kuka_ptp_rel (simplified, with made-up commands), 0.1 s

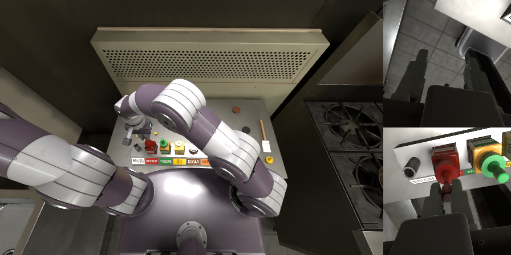R joints -58 45 4 84 0 48 59, 313 218 1063, 0 0 -100, -2 -100 0, 14. L joints 68 6 28 119 0 28 -52, 168 457 1073, 0 -1 -100, 26 -97 1, 49. Torso joints 827. Base. Head 0 60. Camera 7 4 1686, 50 0 -87, 0 -100 0

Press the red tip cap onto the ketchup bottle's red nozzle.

R: PTP_REL {A1 -0.10, A2 -0.09, A3 0.07, A4 0.15, A5 -0.01, A6 -0.12, A7 0.11}
R: GRIP(0.4)
L: PTP_REL {A1 0.05, A2 0.04, A3 0.00, A4 -0.04, A5 0.02, A6 0.01, A7 -0.07}
